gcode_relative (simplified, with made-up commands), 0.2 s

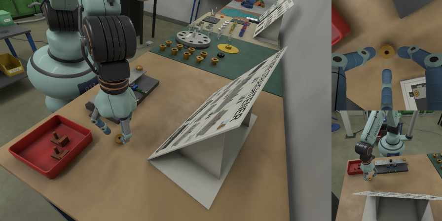R 436 -265 48, -1 0 -100, 85 53 -1, 42, tips 0 -29 147, 25 14 146, -25 15 146. Base. Camera 650 -495 423, -26 68 -68, 88 45 12

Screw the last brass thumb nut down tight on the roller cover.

G91 G1 X-0.2 Y0.3 Z-3.0 A0.1 B-0.2 C-0.1 S42.0
